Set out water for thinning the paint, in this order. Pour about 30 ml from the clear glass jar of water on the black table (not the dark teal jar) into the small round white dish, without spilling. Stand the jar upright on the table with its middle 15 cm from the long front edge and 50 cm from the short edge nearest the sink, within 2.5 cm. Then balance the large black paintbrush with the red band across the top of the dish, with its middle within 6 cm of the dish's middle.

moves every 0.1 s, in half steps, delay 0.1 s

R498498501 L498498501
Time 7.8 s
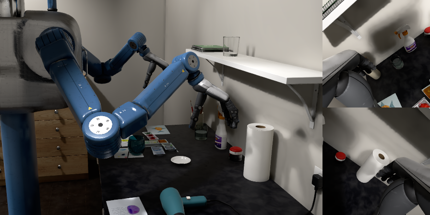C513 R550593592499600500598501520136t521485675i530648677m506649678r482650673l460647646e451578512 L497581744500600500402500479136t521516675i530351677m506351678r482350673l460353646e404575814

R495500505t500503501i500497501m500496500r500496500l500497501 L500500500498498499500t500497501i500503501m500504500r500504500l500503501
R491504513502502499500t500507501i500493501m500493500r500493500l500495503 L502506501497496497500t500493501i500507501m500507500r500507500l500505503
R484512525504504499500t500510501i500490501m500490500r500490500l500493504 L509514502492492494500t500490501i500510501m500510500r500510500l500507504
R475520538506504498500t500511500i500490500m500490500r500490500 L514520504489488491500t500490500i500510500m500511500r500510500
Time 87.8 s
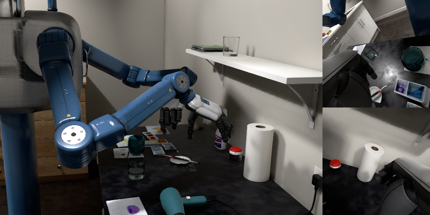C513 R545604590505596526600495498114t521499677i530634678m505634678r482634673l461634652e431584505 L510620667500600500554500584044t522479676i521388676m509438606r486443593l469444585e457573769

hold
hold
hold
hold
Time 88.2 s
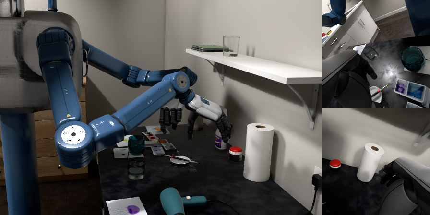C513 R545604590505596526600495498114t521499677i530634678m505634678r482634673l461634652e431584505 L510620667500600500554500584044t522479676i521388676m509438606r486443593l469444585e457573769

hold
hold
hold
hold
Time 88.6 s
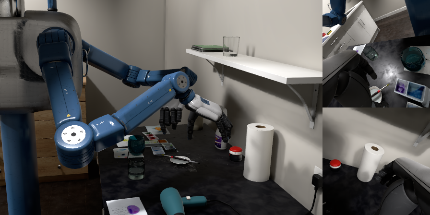C513 R545604590505596526600495498114t521499677i530634678m505633678r482634673l461634652e431584505 L510620667500600500554500584044t522479676i521388676m509438606r486443593l469444585e457573769

hold
hold
hold
hold
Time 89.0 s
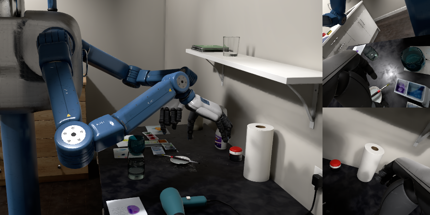C513 R545604590505596526600495498114t521499677i530634678m505634678r482634673l461634652e431584505 L510620667500600500554500584044t522479676i521388676m509438606r486443593l469444585e457573769

hold
hold
hold
hold
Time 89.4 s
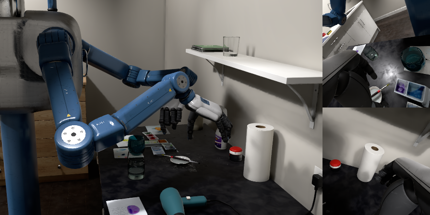C513 R545604590505596526600495498114t521499677i530634678m505634678r482634673l461634652e431584505 L510620667500600500554500584044t522479676i521388676m509438606r486443593l469444585e457573769

hold
hold
hold
hold
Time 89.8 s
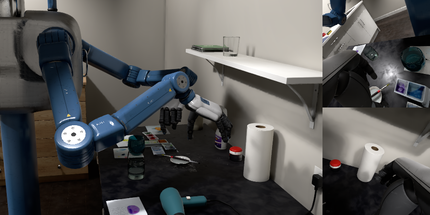C513 R545604590505596526600495498114t521499677i530634678m505633678r482634673l461634652e431584505 L510620667500600500554500584044t522479676i521388676m509438606r486443593l469444585e457573769

hold
hold
hold
hold
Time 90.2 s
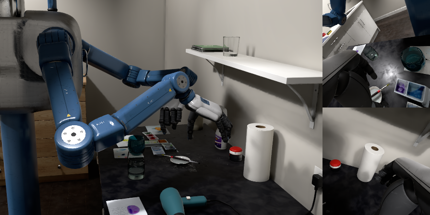C513 R545604590505596526600495498114t521499677i530634678m505634678r482634673l461634652e431584505 L510620667500600500554500584044t522479676i521388676m509438606r486443593l469444585e457573769

done
